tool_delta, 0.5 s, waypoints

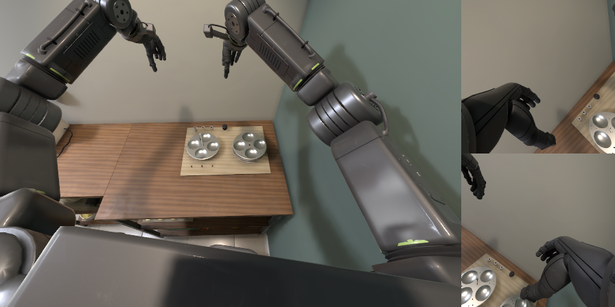R -16 303 540, -17 98 -1, -5 0 100, 60, tips 13 4 105, 18 76 106, 3 76 105, -10 76 102, -23 77 91. L -247 302 574, 0 100 0, -13 0 -99, 60, tips 12 -3 105, 18 -76 106, 3 -75 105, -10 -76 102, -24 -77 91. Base. Camera 784, 0 83 55, 100 0 0

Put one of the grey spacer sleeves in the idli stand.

R504501501500500500501t500500500i500501500m500499500r500500500l500500500 L497500501500500500501t500500500i500499500m500500500r500500500l500500500 B496530461
